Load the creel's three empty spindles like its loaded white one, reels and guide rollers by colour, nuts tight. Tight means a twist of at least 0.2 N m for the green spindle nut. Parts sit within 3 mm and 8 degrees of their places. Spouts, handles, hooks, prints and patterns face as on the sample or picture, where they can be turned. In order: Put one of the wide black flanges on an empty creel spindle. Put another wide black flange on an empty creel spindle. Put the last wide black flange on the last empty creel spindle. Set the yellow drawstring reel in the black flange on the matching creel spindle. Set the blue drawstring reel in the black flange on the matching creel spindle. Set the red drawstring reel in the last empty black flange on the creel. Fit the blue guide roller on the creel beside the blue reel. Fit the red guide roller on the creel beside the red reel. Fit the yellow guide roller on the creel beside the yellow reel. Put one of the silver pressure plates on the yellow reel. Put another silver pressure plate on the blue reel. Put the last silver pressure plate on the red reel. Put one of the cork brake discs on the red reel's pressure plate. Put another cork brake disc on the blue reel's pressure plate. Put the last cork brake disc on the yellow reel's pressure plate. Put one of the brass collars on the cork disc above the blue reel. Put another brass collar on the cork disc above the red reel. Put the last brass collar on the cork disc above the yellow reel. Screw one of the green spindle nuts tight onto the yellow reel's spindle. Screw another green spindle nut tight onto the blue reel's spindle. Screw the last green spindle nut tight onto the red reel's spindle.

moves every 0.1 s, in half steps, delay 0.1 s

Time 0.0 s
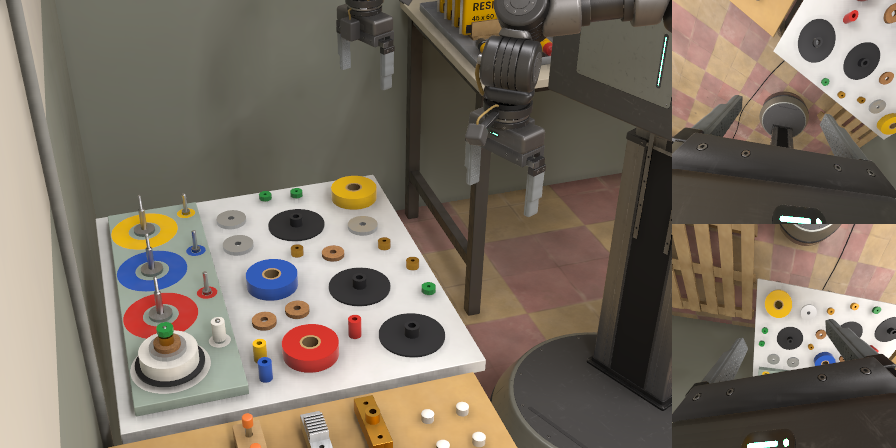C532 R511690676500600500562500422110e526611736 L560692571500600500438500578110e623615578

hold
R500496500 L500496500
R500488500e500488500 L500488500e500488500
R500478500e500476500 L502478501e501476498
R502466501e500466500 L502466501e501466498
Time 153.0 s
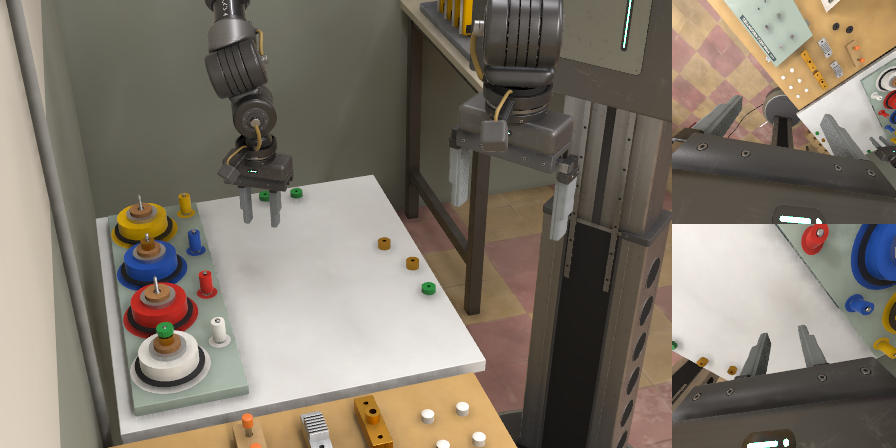C532 R470731613500600500404500528040e451629662 L546643480500600500419500559110e605566503

R607528505e499532454
R607528505e502540443
R607528505e505548433
R608528508e513556421
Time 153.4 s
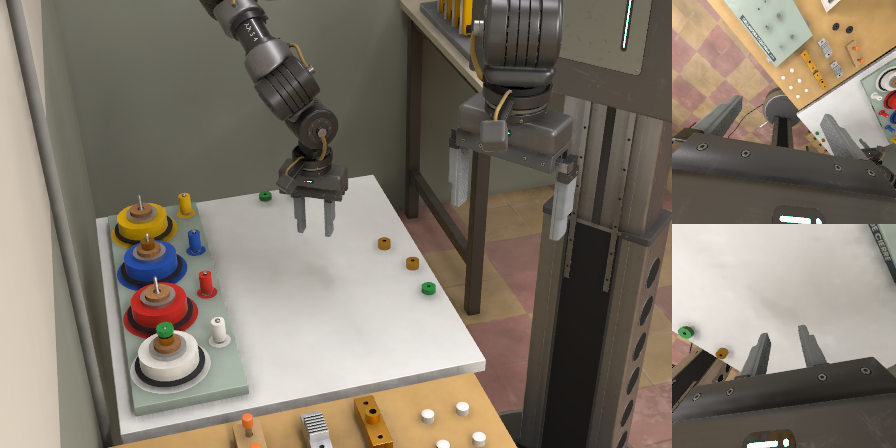C532 R493737614500600500404500528040e452638650 L546643479500600500419500559110e605566503

R608528508e521564410
R608528508e534572398
R607530505e548578388
R598532505e562576388
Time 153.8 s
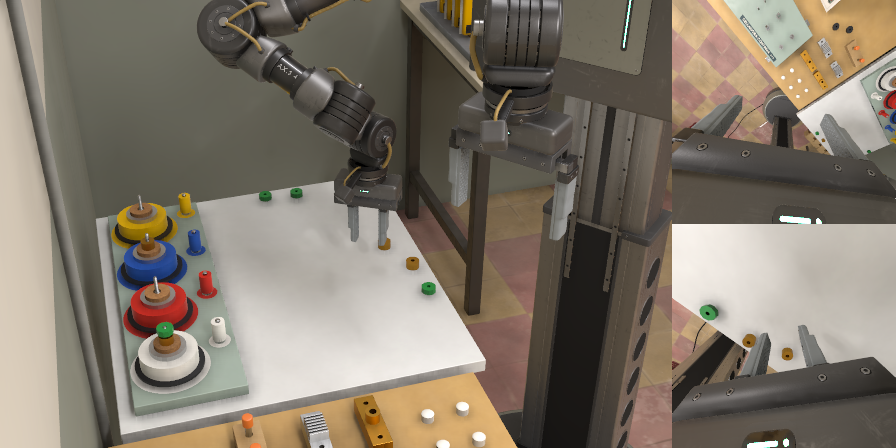C532 R517744616500600500404500528040e459654628 L546643480500600500419500559110e605566503

R585532505
R561528504
R535520502
R514512503
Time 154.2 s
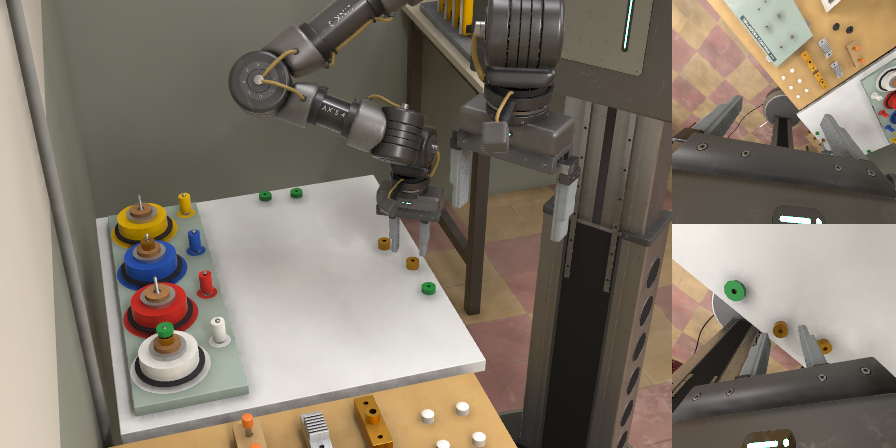C532 R530749616500600500404500528040e468664614 L547643479500600500419500559110e605566503

hold
hold
hold
hold
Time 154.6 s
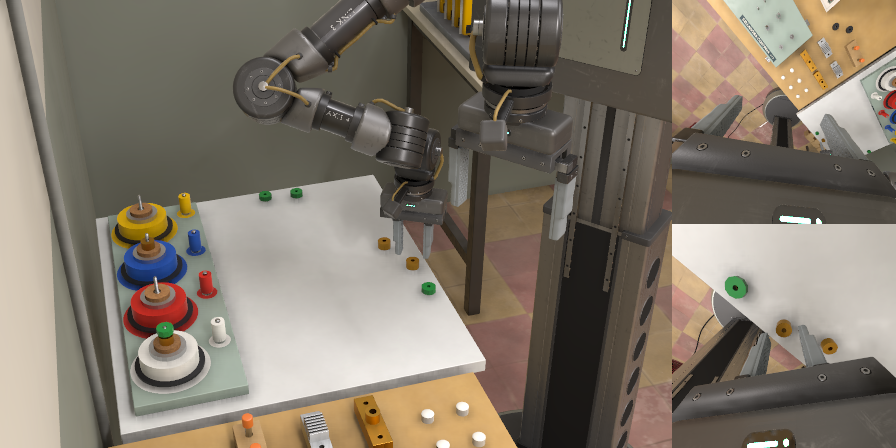C532 R531750617500600500404500528040e470666613 L546643480500600500419500559110e605566503

R500514500
R500530500
R499532502
R499524502
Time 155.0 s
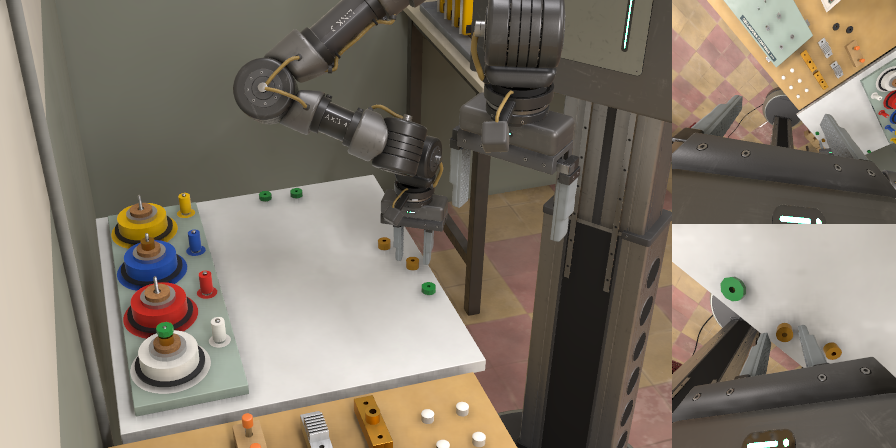C532 R531755617500600500404500528040e470669618 L546643479500600500419500559110e605566503

R500512500
hold
hold
R502500501499500502475
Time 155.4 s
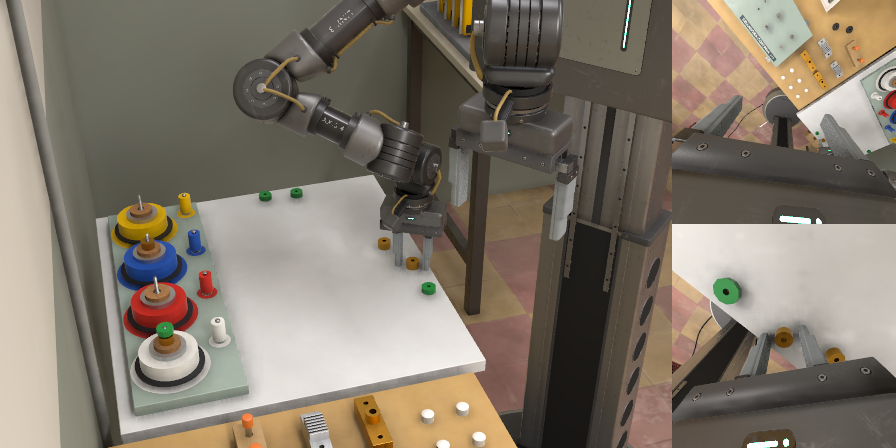C532 R531756617500600500404500528040e469669620 L546643479500600500419500559110e605566503

hold
hold
hold
hold
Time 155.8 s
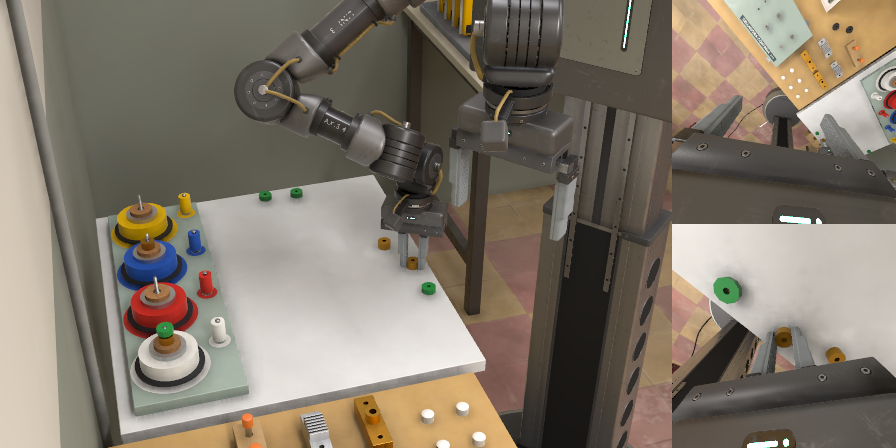C532 R531756617500600500404500528022e470670619 L546643480500600500419500559110e605566503

hold
R492482498500500500492
R479466492
R453458483
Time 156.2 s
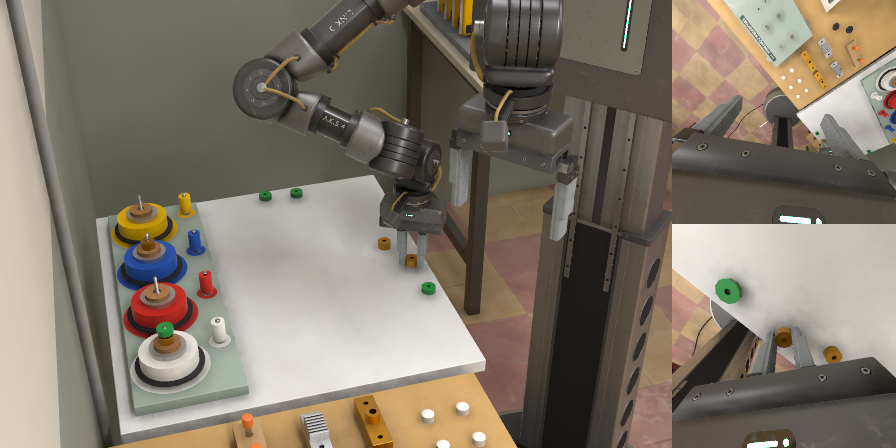C532 R529753616500600500404500528022e468667618 L546643479500600500419500559110e605566503

R426456474
R411462468
R404472464
R402478463e461434563
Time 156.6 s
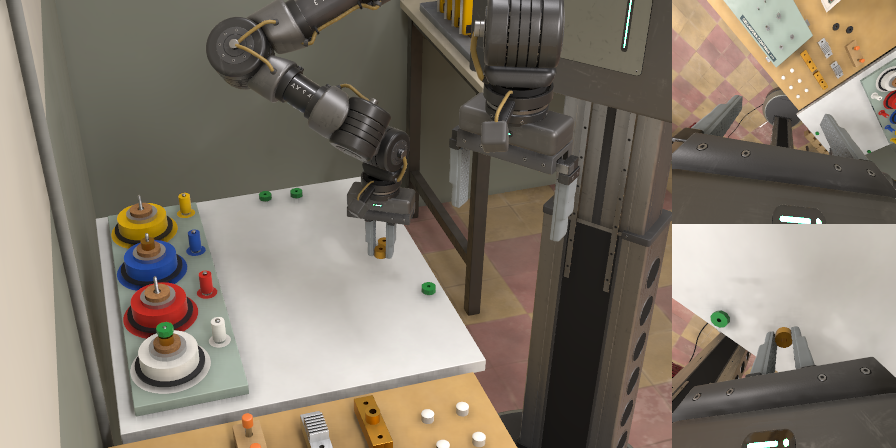C532 R513746610500600500404500528022e459655626 L546643479500600500419500559110e605566503

R402478463e471438553
R402478463e477444545
R402478463500500500500
R404480464
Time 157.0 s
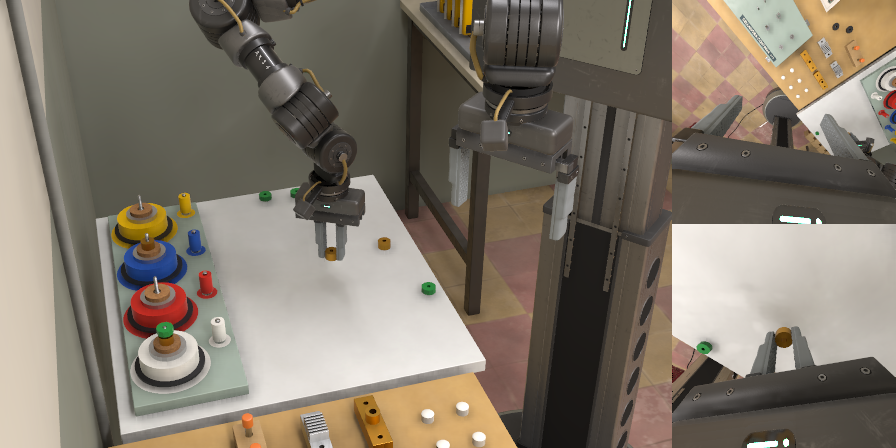C532 R489740602500600500404500528022e452639640 L546643479500600500419500559110e605565503

R402480463
R402480463
R402478463
R404478464
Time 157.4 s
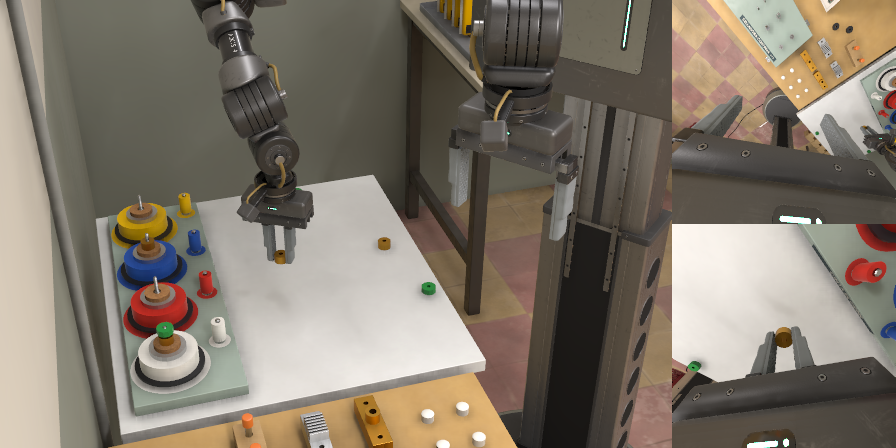C532 R468736594500600500404500527022e451633642 L546643480500600500419500559110e605565503

R404480464
R404480464e498478472
R404480464
R402478463
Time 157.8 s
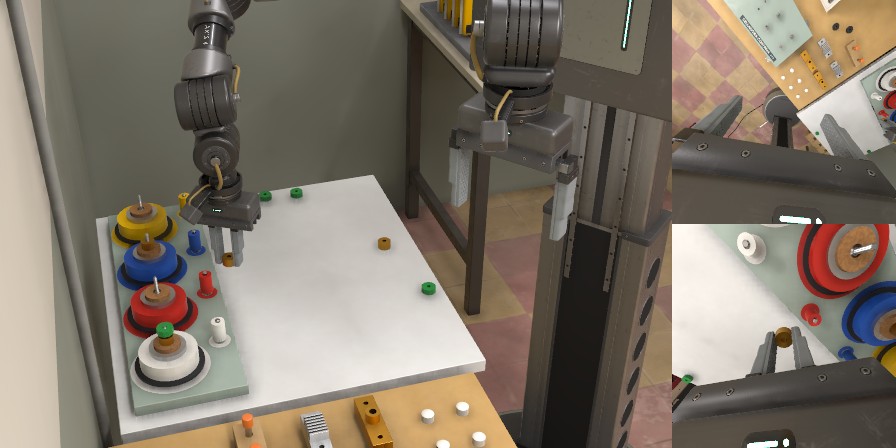C532 R446732586500600500404500527022e450629637 L546643479500600500419500559110e605565503

R404480464
R410486465
R419492470
R441500479
